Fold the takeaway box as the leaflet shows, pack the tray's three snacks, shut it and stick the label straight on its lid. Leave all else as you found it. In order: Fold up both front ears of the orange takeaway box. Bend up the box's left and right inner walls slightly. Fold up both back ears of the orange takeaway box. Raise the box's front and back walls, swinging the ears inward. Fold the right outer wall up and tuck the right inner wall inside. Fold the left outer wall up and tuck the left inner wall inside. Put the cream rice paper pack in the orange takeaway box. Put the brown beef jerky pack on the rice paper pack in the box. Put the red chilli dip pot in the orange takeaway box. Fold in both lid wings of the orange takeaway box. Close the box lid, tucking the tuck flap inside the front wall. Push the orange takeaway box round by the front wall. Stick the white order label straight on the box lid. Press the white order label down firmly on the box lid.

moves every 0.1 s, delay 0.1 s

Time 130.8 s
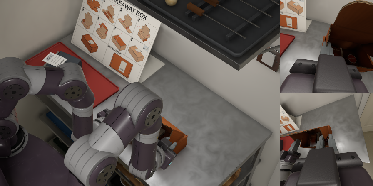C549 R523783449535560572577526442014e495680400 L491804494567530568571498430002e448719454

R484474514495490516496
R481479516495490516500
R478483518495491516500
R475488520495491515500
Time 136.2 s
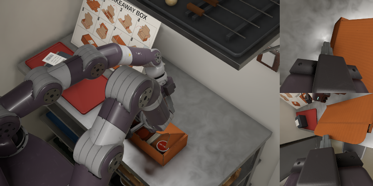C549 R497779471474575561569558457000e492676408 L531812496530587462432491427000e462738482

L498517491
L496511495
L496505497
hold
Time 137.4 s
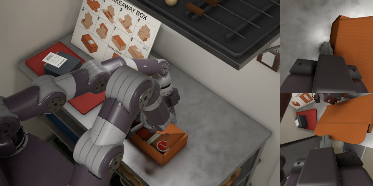C549 R497779471474575561569558457000e492676408 L531820493526588461429490430000e462741481

R500499499501499499500 L495500496
R500499498502498499500 L497499497
R498502497503499497500
R496506496505500495500
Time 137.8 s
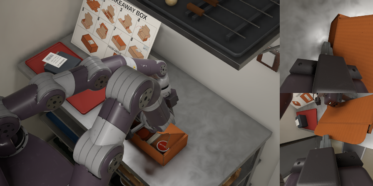C549 R497779470474574562571558460000e492676408 L530820492527588461431490429000e462738481

R495510495507500493500
R495514495509500492500 L498499499500500499500
R496517496510500491500 L499499499501500498500
R498518498509500490500 L499499500502500497500
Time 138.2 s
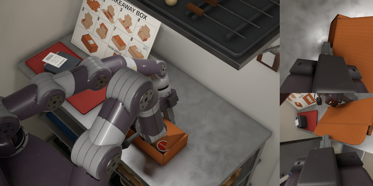C549 R495784468481569570577555466000e493680410 L530820492528588461430491429000e462737481

R501519500507501491500 L500499500504500496500
R504520503506501494500 L500499499505500495500
R506520506504501496500 L499499498505500495500
R506520508 L498499498505500496500
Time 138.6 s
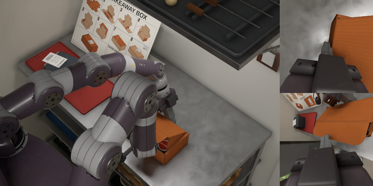C549 R495793467488563576582550472000e497689415 L531819493535588467430501429000e462731480

R505518507 L498499498505500496500
R505516506500500500500 L498498498505500496500
R505514506497500503500 L499498499505500495500
R506513507495501505500 L499499499505500495500
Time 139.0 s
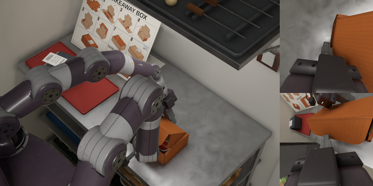C549 R498801470488564576582550471000e500696419 L531819493540588474430511429000e461725479

R506511507493501507500 L499499499505500495500
R505509506491500509500 L499499500505500495500
R503508504490500509500 L500499500506500493500
R501508502491500508500 L501498500508500491500
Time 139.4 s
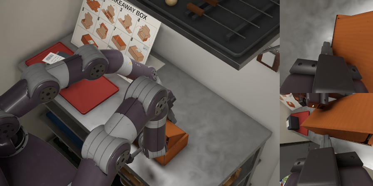C549 R500806472480570568576555465000e503698421 L531818493547586480431522431000e460722477

R500507500494500506500 L501497501510499490500
R500506500496500503500 L501497501511499489500
R500503500 L501497501512500488500
R499500500500501500500 L501498501512500488500
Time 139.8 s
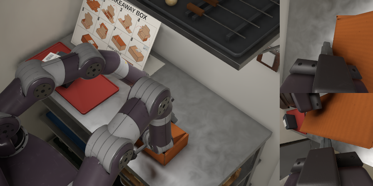C549 R500809472475574562572557460000e504700422 L532816494559581493436541435000e457719474

R499499500 L500499501511499488500
R498498499501500500500 L500500501510499489500
R495496496e500499499 L500501501509499490500e480523486
R494492492 L500501501507499491500
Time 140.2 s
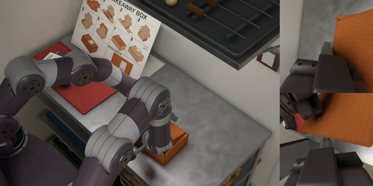C549 R499810471475574562571558460000e504700422 L533814495570572505443559443000e450724468

R504481487
R518472485
R530479493 L499500500501500498500
R536493502
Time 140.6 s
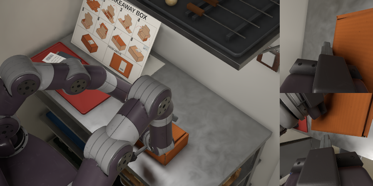C549 R503801466475574563571558460000e506692415 L533815495573568508446565446000e448727466

R526509505 L499501500
R512519504
R503519502
R500515500
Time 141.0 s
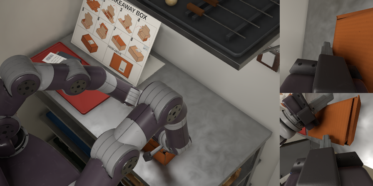C549 R513805468474574563571558461000e512698416 L533815495573567509447565446000e447727466

R499516499
R498519498
R498521498
R498522498
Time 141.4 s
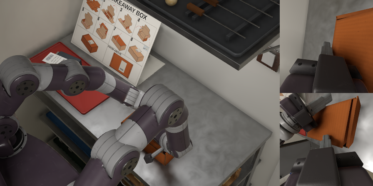C549 R513806468475572565571559462000e513700416 L532814495574567509447566446000e448727466

hold
R502501501500500500510 L502502501500500500500
R502501501500500500505
hold
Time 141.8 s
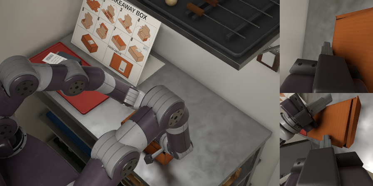C549 R514805469473570567570562463005e513700415 L532815495573567509446565446000e448727466

R499504500
L500500500
hold
hold
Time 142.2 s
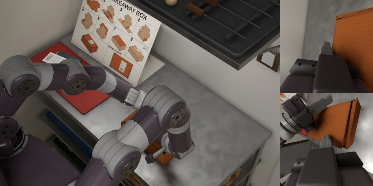C549 R514805469474571566570561463000e513700415 L533815495573567509446565446000e448727466

hold
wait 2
R497503500498500499500 L501501500499500500500
R489500498494500499500 L502503500494499504500
R479498497490501499500 L502505501489498508500
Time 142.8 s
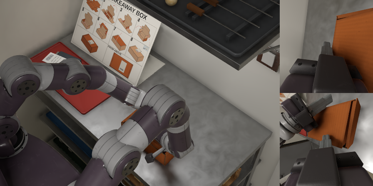C549 R513805469474573563571559461000e511698416 L533815495571570506445561444000e450725468

R473500498487501499500 L500505500487499511500
R471502499485501500500 L497504498486500512500
R473506499485501501500 L496503497486500512500
R478510500487501501500 L496503497487500512500
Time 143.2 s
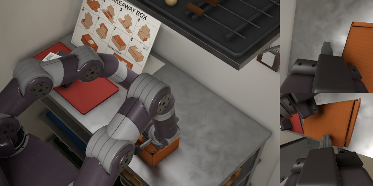C549 R502806468475585547570549448000e501693420 L533818494558581491437538433000e459720475

R488512500490500502500 L496504497487500513500
R495515500494500503500 L497504497487500513500
R498515501497500502500 L497503498487500513500
R498516501498500501500 L496503499487500513500
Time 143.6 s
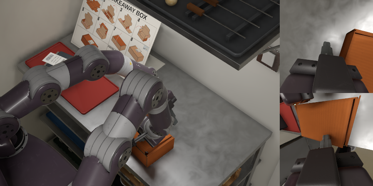C549 R500807469473588540568547443000e500693423 L532819493541587475432512428000e462727479

L496502500489499511500
L498502500491499508500
L500501499495500504500
R498516501499500499500
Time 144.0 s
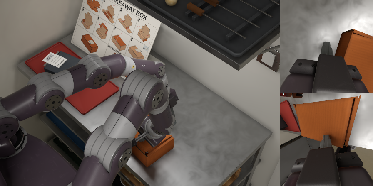C549 R500807469472588539567547443000e500694423 L530820492530588464432494427000e462737481

hold
hold
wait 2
L501500502
L501501503
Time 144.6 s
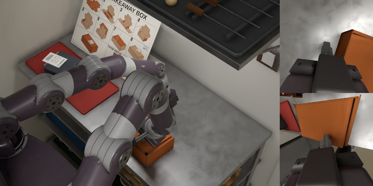C549 R500807469472588539567547443000e500694423 L531820492531588464432494427000e462737481

L501501503
hold
hold
R499507501 L496500500499501501500
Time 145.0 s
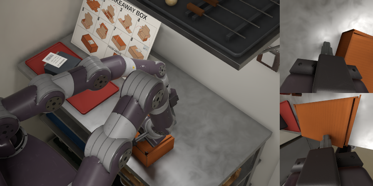C549 R500807469472588539567547443000e500694423 L531820493531588464432494427000e462738481

R500500501 L492500499498503502500
R501495501 L490500498498503502500
R502491502 L489499497499503501500
R502488502 L488498497499503501500
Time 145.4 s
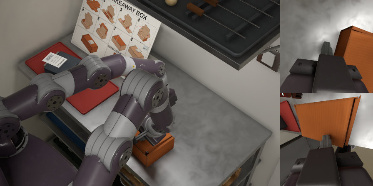C549 R500805469472588538567546442000e499692422 L528821493527588460429490430000e461736482

R503485502 L488498497499503501500
R504485504 L488499497499504501500
R505486505 L489500497499504502500
R506488504 L491500497
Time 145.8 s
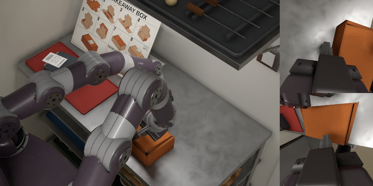C549 R502799471473588538568546442000e498688420 L523821492524588458426488434000e461734483

R506489504 L493500498499502501500
R505490504
R505492504 L497500499
R504493503
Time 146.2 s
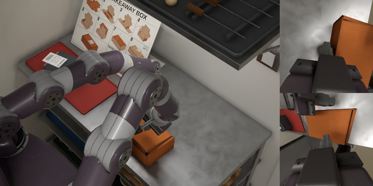C549 R505794473473588538568546442000e498687418 L521821491521587456424486436000e460734483

R503495502
hold
R500499500
hold
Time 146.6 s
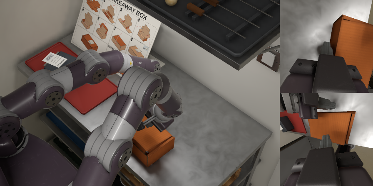C549 R506793474473588538568546442000e498686418 L521821491521587456424486436000e460733483

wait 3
L498499498
R499500500 L497498497
hold
hold
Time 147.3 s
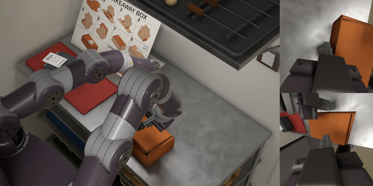C549 R506793474473588538568546443000e498687418 L520821491522587456425487436000e460732483

R499500499
hold
R494502498
R478507494501503500500 L498499498
R464513491502505499500
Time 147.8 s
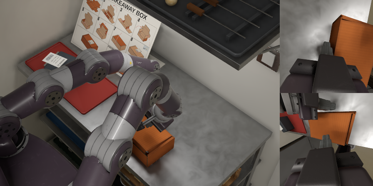C549 R504794474473588539567546442000e496686419 L520821491521587456425486436000e460732483

R459515489502505498500 L497499498501500499500
R462516489501505499500 L497499497
R472520492500505500500 L498499497501500499500
R483523495500503501500 L499499498
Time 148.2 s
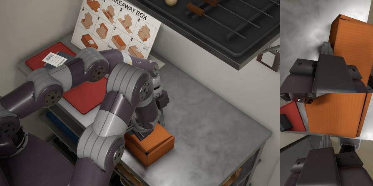C549 R487801470477588542563546438000e489688423 L519821490522588457424488436000e460730483

R494519499500501502500 L499499499501500499500
R500513501499501501500
R501508500 L499499498
R500504499500500501500
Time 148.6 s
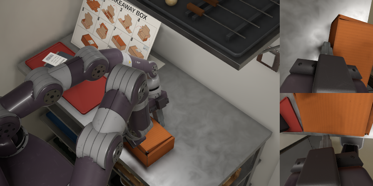C549 R485809470477588542561546436000e490693427 L519821490523588458424489436000e460729482

hold
R500499500 L499499499
R502499502
R504499503 L498499499
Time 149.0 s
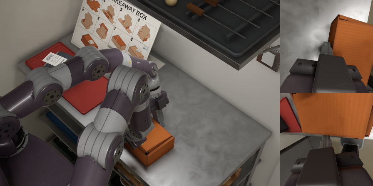C549 R486810470476588542561547436000e491694427 L519821490523588458424489436000e460729482

R505499504
R505498504
R504496504500500500500
R503494503
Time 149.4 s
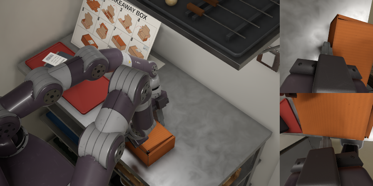C549 R487810471475588541561547436000e491694427 L519820490524588458424490436000e460729483

R503493503499501500500
R503491503499501501500
R503490504499501501500
R504489504499501502500
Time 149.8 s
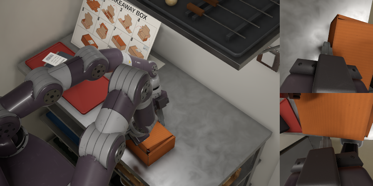C549 R487807471473588539560547435000e491691426 L519821490524588458424490436000e460729483

R505489504499501502500
R505490504499501501500
R505490504499500501500
R505490505499500501500
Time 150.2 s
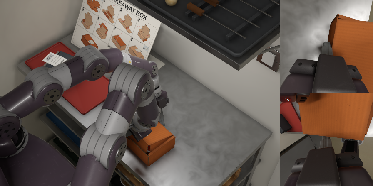C549 R488803472470588536558547433000e492689424 L520820490524588458424490436000e460729483

R506490505499501501500
R506491505499501501500
R505493504499501501500
R505495504
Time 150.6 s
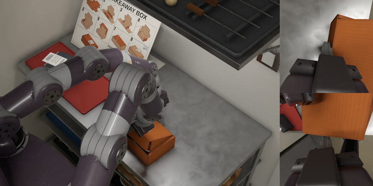C549 R490799473467588533556547432000e492688423 L520820490524588458424490436000e460729483

R504498503
hold
hold
R503497502500501499500 L497499498499500501500
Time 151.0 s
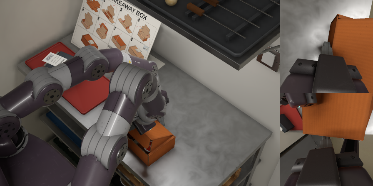C549 R490798474466588533556547432000e493688423 L520820490524588458424490436000e460729483

R503495503499501500500 L497499499498500502500
R504493505499501501500
R505492505499501502500
R506492506498500502500
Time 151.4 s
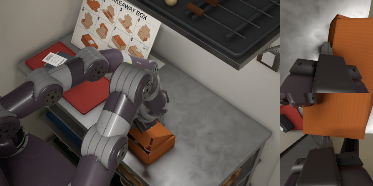C549 R491795475464588531554547430000e493688422 L519820491523588457424488436000e460730483

R506493505498500502500
R506493506498501502500
R507493506498501502500
R507494506499501502500
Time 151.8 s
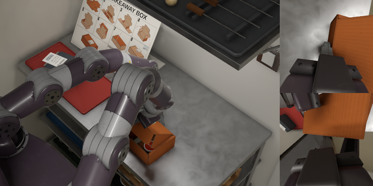C549 R493792476460587527552546429000e494688423 L519820491523588457424488436000e460730483

R504495504499501501500
R497492497502500499500
R490489490506500498500
R489487486510500495500
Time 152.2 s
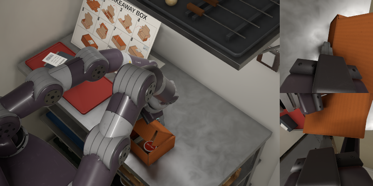C549 R493788476459587528552548429000e493685420 L519820490522587457424488436000e460730483

R491488486514500493500 L499499499
R493489486515500493500
R493492486515500493500 L500499500
R492498486515500492500
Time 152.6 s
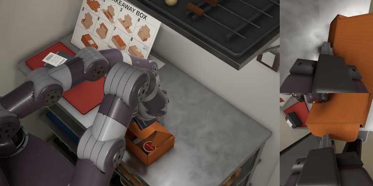C549 R489784470467583546557556439000e489677412 L519820490522587457424488436000e460730483

R491505486515499491500
R489510485514499490500
R490514485513499490500 L500499500
R492513487511499491500
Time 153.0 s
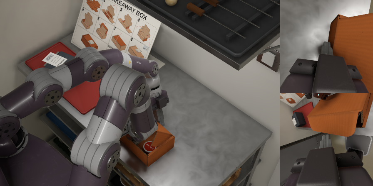C549 R485787464477575562565559452000e489679412 L519821491522587457424487436000e460731483

R494509490509500492500
R496505494506500495500
R497503496
R498501498501500499500
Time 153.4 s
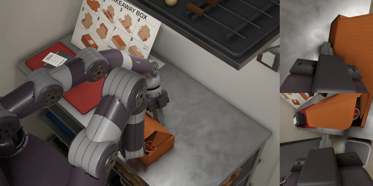C549 R483791460483569570571558459000e489683414 L519821491522587457424488436000e460731483

R499500499
hold
hold
R500504503500503494500 L498499499501499500500
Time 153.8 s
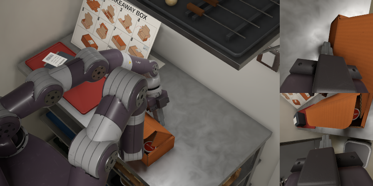C549 R483791460484569571571558460000e489683414 L519821491522587457424488436000e460731483

R501509505499507487500 L497498500
R501510506498508484500 L497498500501499499500
R501509506499508484500
R501509505499508484500 L499499499
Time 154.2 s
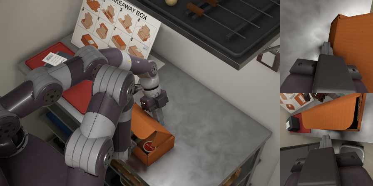C549 R484796463506571570577542451000e479686420 L519820491524588458425489435000e460729483

R502509505499508484500
R502508505499509484500
R502508505499509484500
R501508505499508484500
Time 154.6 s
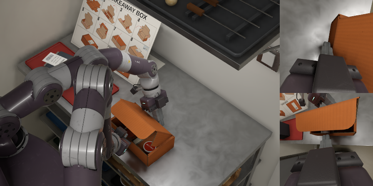C549 R485800466531568566577523441000e466692427 L519820491523588458425489435000e460729483

R501508505499508484500
R505507506500508486500
R509507507502506489500
R510508508503506490500
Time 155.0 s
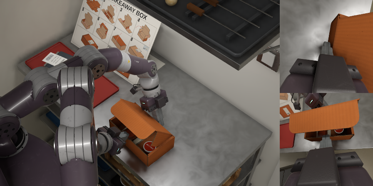C549 R487804469551560562573508433000e457701433 L519820491523588458425489435000e460729483

R510507509504506490500
R510506508504505491500
R510505508505504491500
R509504508505504491500
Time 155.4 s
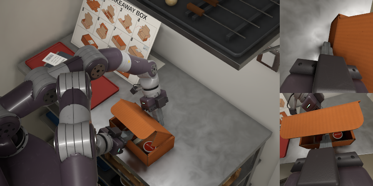C549 R492807473563548561568502427000e454711438 L519820491523588458425489435000e460729483

R509505508505503492500
R513506511506502492500
R516507513507501491500
R516507513
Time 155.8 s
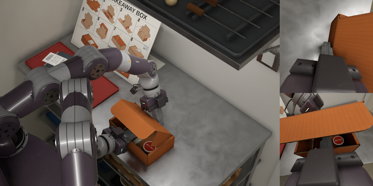C549 R497810478571534562566500425000e455722442 L519820491523588458425489435000e460729483

R515508512
R514508511497499504500
R513509510494499508500
R511509509492500510500
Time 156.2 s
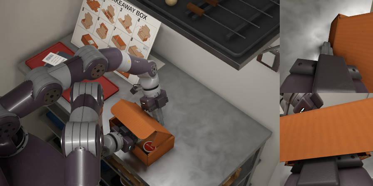C549 R504814484569539561566500425000e463723443 L519820491523588458425489435000e460729483

R509510508490500512500
R507511506489500513500
R505510503490500512500
R502505501494500507500
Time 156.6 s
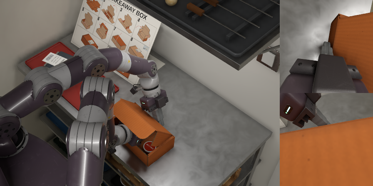C549 R507819487560559553566500425000e470717442 L519820491523588458425489435000e460729483

hold
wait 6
R500499499
hold
hold
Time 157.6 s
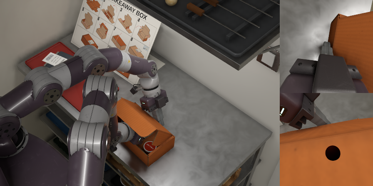C549 R508819487559561552566500425000e471717442 L519820491523588458425489435000e460729483

R500503499498499503500
R500507499496499505500
R500507499496500504500
R499507499497500503500
